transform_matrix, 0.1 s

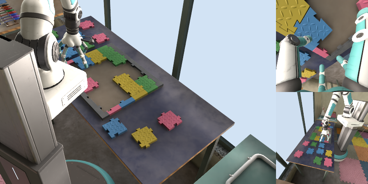R 471 233 61, -12 8 -99, -83 53 14, 97, tips 0 -57 147, 112 -37 129, 33 46 146, -33 46 146, -113 -37 129. Base. Camera -363 -616 938, 63 34 -70, 50 -86 3
matrix: -0.541 -0.832 -0.119 0.471 -0.841 0.535 0.083 0.233 -0.005 0.144 -0.990 0.061; gripper: 0.097; thumb: 0.000 -0.057 0.147; index: 0.112 -0.037 0.129; middle: 0.033 0.046 0.146; ring: -0.033 0.046 0.146; little: -0.113 -0.037 0.129
base: 0.000 0.000 0.000

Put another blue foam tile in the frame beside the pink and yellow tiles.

matrix: -0.547 -0.828 -0.124 0.469 -0.837 0.542 0.077 0.231 0.003 0.146 -0.989 0.055; thumb: 0.000 -0.056 0.147; index: 0.113 -0.037 0.129; middle: 0.033 0.045 0.146; ring: -0.033 0.045 0.146; little: -0.113 -0.037 0.130
